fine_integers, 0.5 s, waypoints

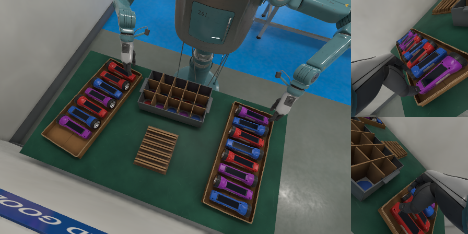R 443 -296 899, 2 3 -100, 99 14 3, 27, tips 15 17 124, 16 76 125, 6 43 74. L 434 420 884, 0 -1 -100, -100 3 0, 27, tips 15 -18 124, 15 -76 125, 6 -44 74. Base. Camera 910 66 1642, -37 -9 -93, -33 94 5
44256,-29613,89933,-20569,-23671,-659,2748,1505,1746,12448,1552,7642,12534,613,4346,7445,43412,42046,88444,21792,-22555,134,2735,1497,-1769,12418,1533,-7638,12507,643,-4371,7392,0,0,0

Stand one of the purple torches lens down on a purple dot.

43353,-32865,87256,-23964,-20243,5,2747,1495,1734,12446,1531,7649,12460,613,4376,7491,43438,42044,88428,21793,-22555,129,2748,1509,-1756,12419,1537,-7644,12505,640,-4370,7374,7,0,0
